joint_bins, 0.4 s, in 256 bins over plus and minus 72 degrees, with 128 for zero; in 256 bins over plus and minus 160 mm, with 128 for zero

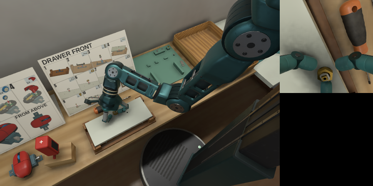R joints -12 7 96 41 -100 100, 401 137 58, -1 0 -100, 19 -98 0, 34, tips 0 -24 137, 20 12 136, -25 14 138. Torso joints 720. Base. Camera 103 384 831, 28 -45 -85, -82 -57 3

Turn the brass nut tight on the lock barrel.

132 127 129 129 125 125 52 128 128 128 128 128 128 128 128 128 128 128 128 128
